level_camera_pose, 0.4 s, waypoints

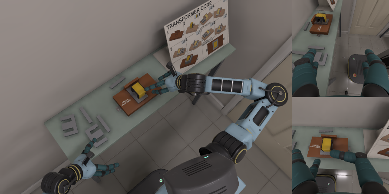R 136 904 518, -44 76 47, 73 0 68, 63, tips 19 -92 115, 19 -13 111, -19 61 131, -19 -61 131. L -103 936 190, 54 64 54, 70 0 -71, 112, tips 19 66 131, 19 -66 131, -19 -66 131, -19 66 131. Base. Camera 1075, 6 90 43, 100 -7 0
R534726380456576547573500568063t500500500i500500500m500500500r500500500 L474734298554564554570500429112t500500500i500500500m500500500r500500500 B500500500

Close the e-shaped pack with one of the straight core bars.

R539728386458576549579505561063i500500501 L474734297r500501500
